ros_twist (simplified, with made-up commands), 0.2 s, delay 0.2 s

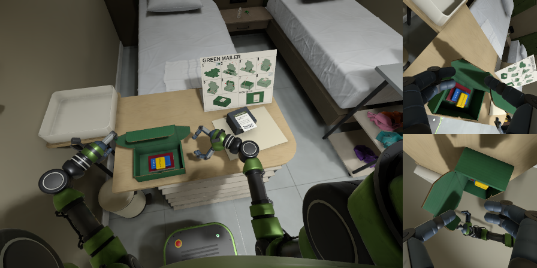R 481 -46 155, 18 88 -44, -88 -6 -47, 46, tips 0 -32 129, 12 31 131, -12 31 131. L 521 276 215, 72 -27 -64, 31 -70 64, 46, tips 0 33 130, 12 -31 130, -12 -31 131. Base. Head -10 58. Camera 99 -12 864, 52 -9 -85, -17 -98 0

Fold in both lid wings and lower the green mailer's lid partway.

right_twist: {linear: {x: 0.087, y: -0.067, z: 0.033}, angular: {x: -0.01, y: 0.04, z: 0.02}}
right_gripper: {position: 0.047}
right_thumb: {thumb_x: 0.000, thumb_y: 0.000, thumb_z: 0.000}
right_index: {index_x: 0.000, index_y: 0.000, index_z: 0.000}
right_middle: {middle_x: 0.000, middle_y: 0.000, middle_z: 0.000}
left_twist: {linear: {x: 0.043, y: 0.083, z: -0.027}, angular: {x: -1.03, y: 0.93, z: 0.08}}
left_gripper: {position: 0.047}
left_thumb: {thumb_x: 0.000, thumb_y: 0.000, thumb_z: 0.000}
left_index: {index_x: 0.000, index_y: 0.000, index_z: 0.000}
left_middle: {middle_x: 0.000, middle_y: 0.000, middle_z: 0.000}
cmd_vel: {linear: {x: 0.000, y: 0.000}, angular: {z: 0.00}}
head: {pan: 0.00, tilt: 0.00}
